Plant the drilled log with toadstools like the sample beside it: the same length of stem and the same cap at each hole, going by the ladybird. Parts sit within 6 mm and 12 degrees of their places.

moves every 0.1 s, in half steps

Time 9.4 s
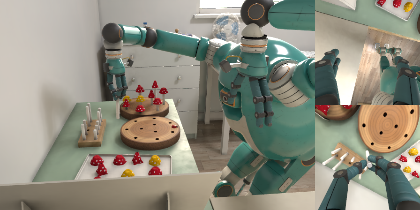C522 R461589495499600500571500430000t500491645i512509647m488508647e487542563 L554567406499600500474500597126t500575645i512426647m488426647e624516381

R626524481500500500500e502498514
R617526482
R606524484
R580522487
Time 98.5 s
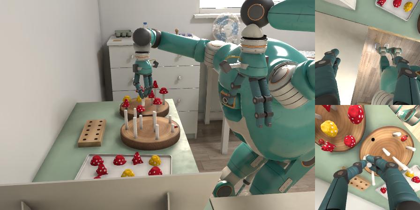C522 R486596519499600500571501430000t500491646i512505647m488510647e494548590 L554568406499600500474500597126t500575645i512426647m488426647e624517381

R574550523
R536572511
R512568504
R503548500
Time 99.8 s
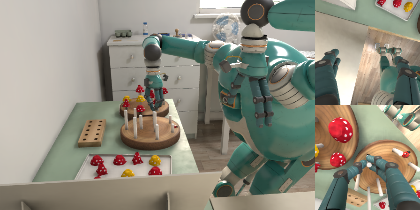C522 R494612522501600498571498429000t500491646i512505647m488510647e496554597 L554568406499600500474500597126t500575645i512426647m488426647e624517381

R500510500
R500510500
R500512500
R500512500
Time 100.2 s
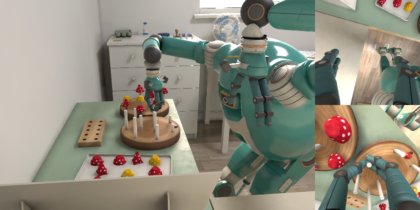C522 R494614522501600498571498429000t500491646i512505647m488510647e496555597 L554568406499600500474500597126t500575645i512426647m488426647e624517381

R500512500
R500512500
R500510500
R500510500
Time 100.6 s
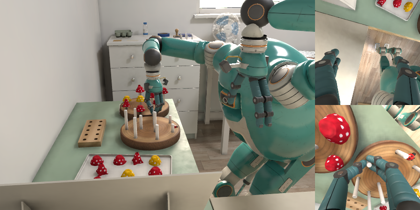C522 R494617522501600498571498429000t500491646i512505647m488510647e496557597 L554568406499600500474500597126t500575645i512426647m488426647e624517381

R500510500
R500508500
R500504500
R500500500i500500499
hold
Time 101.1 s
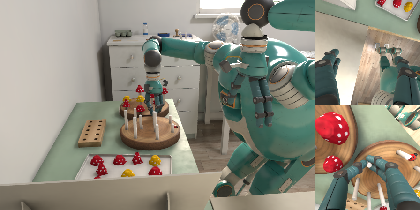C522 R494618522501600498571498430000t500491646i512505647m488510647e496557597 L554568406499600500474500597126t500575645i512426647m488426647e624517381

hold
hold
hold
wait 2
L497500498
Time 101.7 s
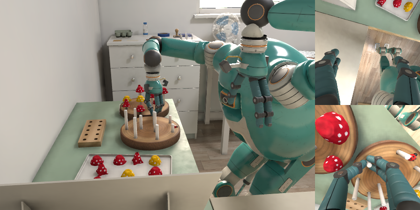C522 R494618522501600498571498430000t500491646i512506646m488510647e496557597 L554568406499600500474500597126t500575645i512426647m488426647e624517381

L491500496503498502500e494510491
L483500493507494505500e491518481
L476500488508492506500e486526475
L469502485511492505500e477532470
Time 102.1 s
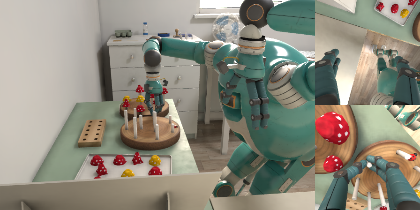C522 R494618522501600498571498430000t500491646i512506646m488510647e496557597 L550568405496600505470494595126t500575645i512426647m488426647e622520378

L460504484513490506500e469540464
L451506483514488508500e461546461
L444510483515486506500e452550461
L436514487517486504500e439552462
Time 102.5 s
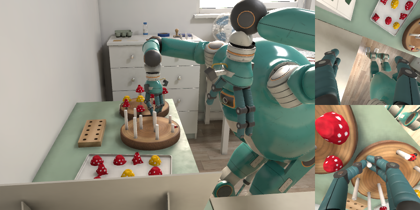C522 R494618522501600498571498430000t500491646i512506646m488510647e496557597 L538569401491598515462482591126t500575645i512426647m488426647e614530370

L428518491516486501500e429554465
L421522498514486500500e419552473
L418528506512488496500e409550480
L414526515509488494500e399540490
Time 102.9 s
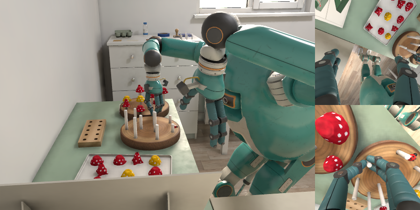C522 R494618522501600498571498430000t500491646i512506646m488510647e496557597 L524574401490597524454474585126t500575645i512426647m488426647e596541364

L410528525506488492500e395536500
L410530535503490492500e393532510
L413530544499490492500e392520522
L417528549494490491500e395512531
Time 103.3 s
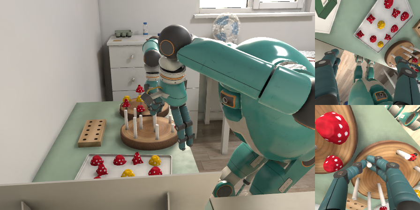C522 R494618522501600498571498430000t500491646i512506646m488510647e496557597 L505580409495596526445475580126t500575645i512426647m488426647e573548366

L421524554489492492500e398504541
L428522557486492492500e406498547
L435516557485492494500e416492551
L445514554485494497500e424490552
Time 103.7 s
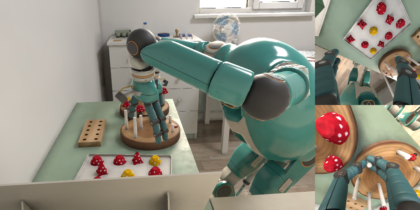C522 R494618522501600498571498430000t500491646i512506646m488510647e496557597 L488585422500599516439488578126t500575645i512426647m488426647e552548376

L453512550484494499500e438486550
L460508543483494500500e448488547
L466504538484496501500e457484543
L475504532487496501500
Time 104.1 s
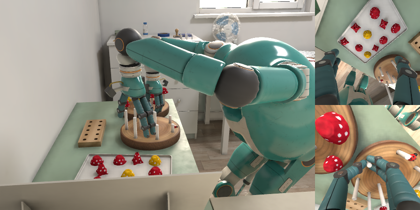C522 R494618522501600498571498430000t500491646i512506646m488510647e496557597 L479587431500600504436497577126t500575645i512426647m488426647e540545386

L481502523490498500500
L488500514494498501500
L495500507
hold
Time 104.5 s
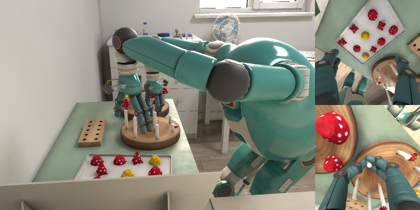C522 R494618522501600498571498430000t500491646i512506646m488510647e496557597 L477587433500600500435500576126t500575645i512426647m488426647e537544390

hold
hold
Rt500502499i500499500m500497499 L494502501t500492500i500509500m500509500
Rt500499500i500500501m500499500 L488504499t500488500i500512500m500512500
Rt500498500i500502500m500502500 L486504500t500489500i500511500m500511500
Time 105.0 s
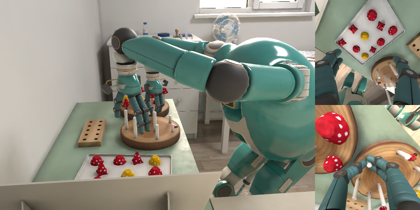C522 R494618522501600498571498430000t500490646i512506647m488510647e496557597 L476587433500600501435500576117t500568646i512434647m488434647e536544391

Rt500497500i500503500m500503500 L488504499t500491500i500511500m500511500
Rt500496500i500505500m500504500 L488504499t500493500i500511500m500511500
R500498500t500493500i500511500m500508500 L486504500t500494500i500511500m500511500
R500482500t500489500i500517500m500513499 L483512500t500494500i500511500m500511500
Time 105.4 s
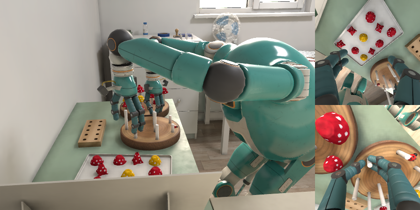C522 R494618522501600498571498430010t500485646i512511646m488514647e496557597 L474588433500600501435500576093t500558646i512447647m488447647e535545392

R500460500m500510499 L480520501t500494500i500511500m500511500
R500426500t500495500i500507500m500505500 L478526500t500493500i500511500m500511500
R499398502i500501500m500500501 L477530498t500492500i500511500m500511500
R497394508m500499500 L477530498t500491500i500512500m500512500
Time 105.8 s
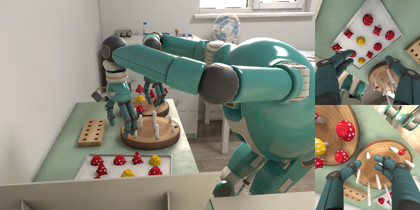C522 R494603522501600498571498429029t500477646i512523646m488523647e497551596 L469594433500600501435500576072t500550646i512460647m488460647e532547395

R492408519501504498500 L477530498t500491500i500510500m500510500
R470432550501512498500e531466536 L476532500t500491500i500505500m500505500
R450452582500518500500 L476532500497500500500t500490500i500503500m500503500
R437466605500526500500 L477532501t500496500
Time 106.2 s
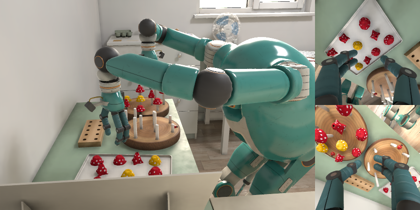C522 R489588529501600498567498426028t500477646i512522646m488522646e503544604 L464600433500600500435500576054t500540646i512469647m488469647e529550398

R432478614503534500500 L480532501t500494498i500508498m500508498
R429482616503540500500 L480532498t500496500i500501500m500501500
R429486616502542501500 L478532500t500494499i500504499m500504499
R429490616502544501500 L480530501t500486497i500508498m500508498
